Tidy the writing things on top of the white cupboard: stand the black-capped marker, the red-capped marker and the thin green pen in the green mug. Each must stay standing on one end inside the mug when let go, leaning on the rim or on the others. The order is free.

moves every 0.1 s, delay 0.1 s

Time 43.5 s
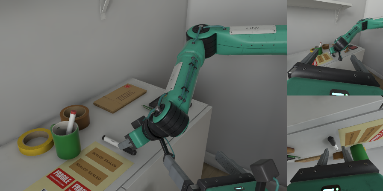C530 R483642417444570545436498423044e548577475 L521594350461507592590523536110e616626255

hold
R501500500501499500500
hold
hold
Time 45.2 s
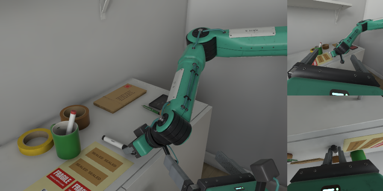C530 R484648418442569543440500420019e548580476 L521594350461507592590523536110e616626255

R500489500499502501500
R500479500497504502500
R498474500494508503500e499490501
R497474500491512505500e499491500
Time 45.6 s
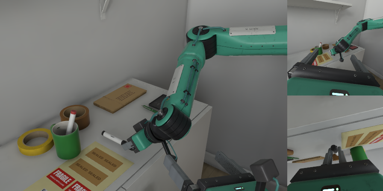C530 R484640418443570543435494424019e548577477 L521594350461507592590523536110e616626255

R496474498489514506500
R495474498489514506500
R494474498489514505500
R493475498489514505500
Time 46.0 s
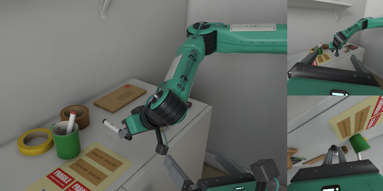C530 R481629417446573543422477442019e548574477 L521594350461507592590523536110e616626255

R492475498489514506500
R492476498489514506500
R492477498489514506500
R492477497489514506500
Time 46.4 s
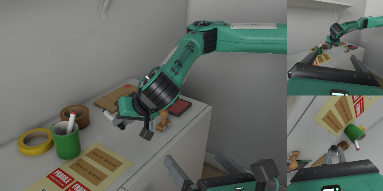C530 R477619416449575542414462465019e547573475 L521594350461507592590523536110e616626255

R491477497489514506500
R491477497489514506500
R490478497489514506500
R490478497489514506500e497492491
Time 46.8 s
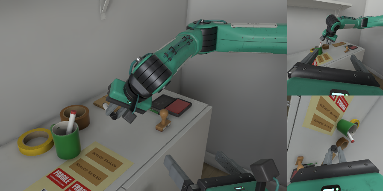C530 R473610414451578540414450492019e546571472 L521594350461507592590523536110e616626255

R490479497489514506500e497494490
R490480496489514505500e497497488
R489481497489514505500e497496488
R489481497489514506500
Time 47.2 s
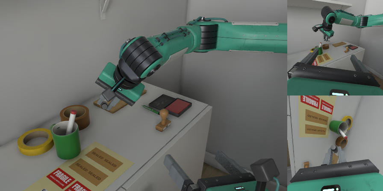C530 R468601412454580537419444519019e545569468 L521594350461507592590523536110e617625255

R489482496489514506500
R489483496489514506500
R488484496489514506500
R488484496489514506500
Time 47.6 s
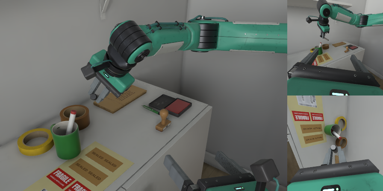C530 R462594410454582533431443545019e544567463 L521594350461507592590523536110e616625255

R488485497489514506500
R489487496489514506500
R488488496489514506500
R488489496489514506500
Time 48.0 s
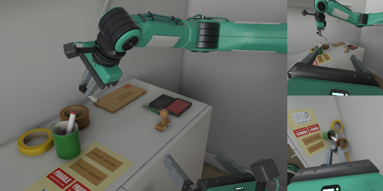C530 R456589408454584530449448568019e543566458 L521594350461507592590523536110e616625255

R488490496489513506500
R488492497488513506500
R488494496488514507500
R488496497489514506500
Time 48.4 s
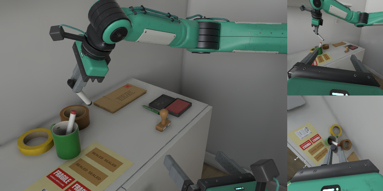C530 R451586406452584525470457585019e543565453 L521594350461507592590523536110e616625255

R487498496489514506500
R487500496489514506500
R488503496489514506500
R488505497489514506500
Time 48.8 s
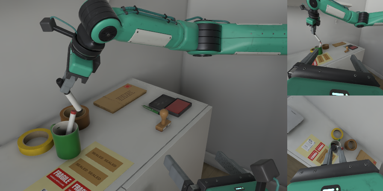C530 R444586404450584522493471595019e543566448 L521594350461507592590523536110e616625255

R489508497490512505500e500502488
R491510497491510505500e499503490
R494507499493508504500e499503492
R497505500496505502500
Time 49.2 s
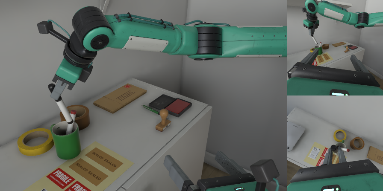C530 R440590403448583519510484598019e543567445 L521594350461507592590523536110e616626254

R499502500498502501500
hold
R502499501
hold
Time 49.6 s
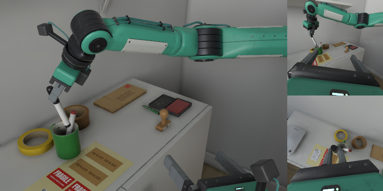C530 R439591403447583519512485598019e543568444 L521594350461507592590523536110e616625255

hold
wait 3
R502499502
hold
hold
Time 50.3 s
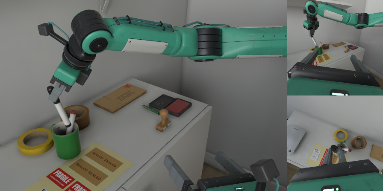C530 R439591403447583519512485598019e543568445 L521594350461507592590523536110e616625255

hold
R495500505
R488501510500499501500
R483507514501498501500
R483514516501498502500
